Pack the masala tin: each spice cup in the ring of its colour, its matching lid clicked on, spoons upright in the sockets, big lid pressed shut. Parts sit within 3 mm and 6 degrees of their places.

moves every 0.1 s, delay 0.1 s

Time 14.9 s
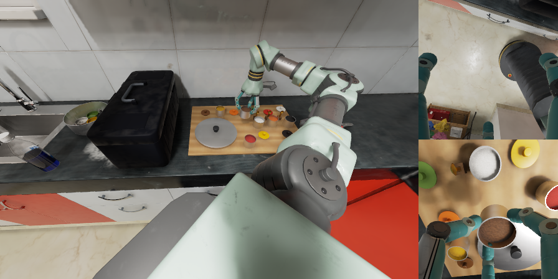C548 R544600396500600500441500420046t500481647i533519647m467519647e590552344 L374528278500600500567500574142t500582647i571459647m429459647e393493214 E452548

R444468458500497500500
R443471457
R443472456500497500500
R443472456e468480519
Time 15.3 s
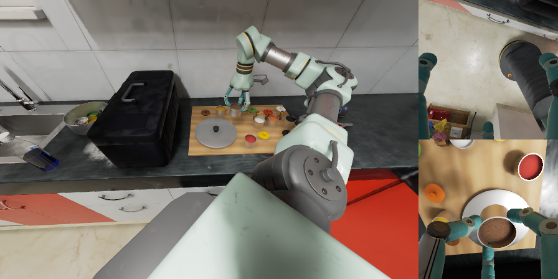C548 R527591384500600501443500418046t500481647i533519647m467519647e584549348 L374528278500600500567500574142t500582647i571459647m429459647e393493214 E452548

R442472455499497500500
R442472456
R442472456499497500500
R442472456
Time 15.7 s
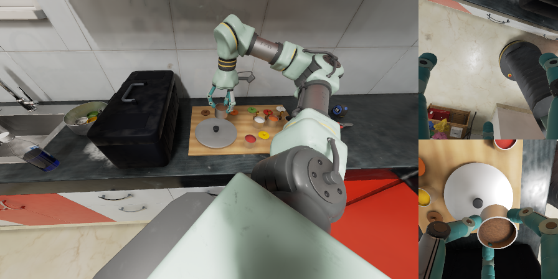C548 R509583371500600500445500417046t500481647i533519647m467519647e573542354 L374528278500600500567500574142t500582647i571459647m429459647e393492214 E452548

R442473456500497500500
R442473455
R442473455500497500500
R442472455
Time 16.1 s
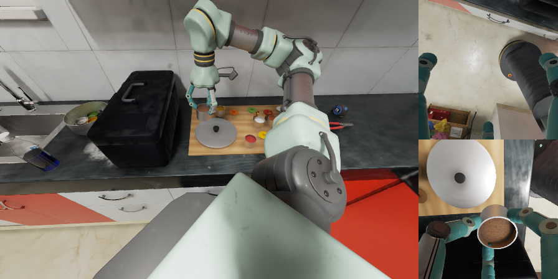C548 R491575358501600501447501415046t500481647i533519647m467519647e556534360 L375528278500600500567500574142t500582647i571459647m429459647e394492214 E452548

R443473456499497501500
R445473458
R453477463499498501500
R463481471e455484497
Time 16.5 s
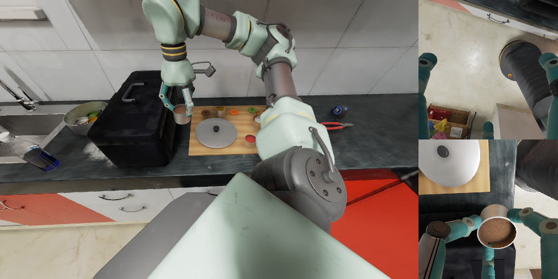C548 R474567345500600500449500414046t500481647i533519647m467519647e536528361 L375528278500600500567500574142t500582647i571459647m429459647e394492214 E452548

R477488481500499500500e471489497
R488493489e484494498
Re493497499
hold
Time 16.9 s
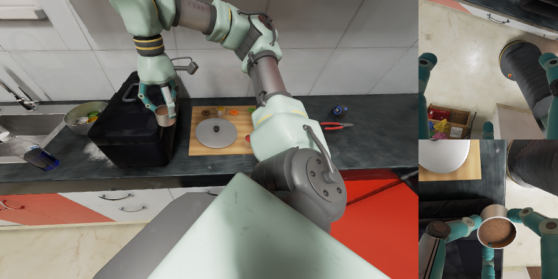C548 R466563339500600500450500413046t500481647i533519647m467519647e530525360 L375528278500600500567500574142t500582647i571459647m429459647e394492214 E452548

hold
hold
hold
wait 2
R502499499
